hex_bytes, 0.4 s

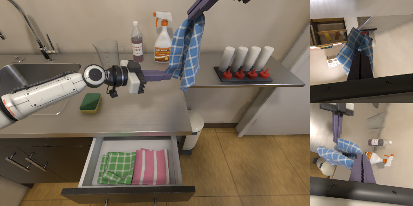R 108 110 456, -42 74 53, -17 -64 75, 2. L 47 316 452, 88 26 40, -41 -6 91, 2. Base. Head 0 46. Camera 1371, 0 72 70, 100 0 0

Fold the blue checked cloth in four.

7E67D988D823868880F9B7F59016317D4A06942FFF800800800800800
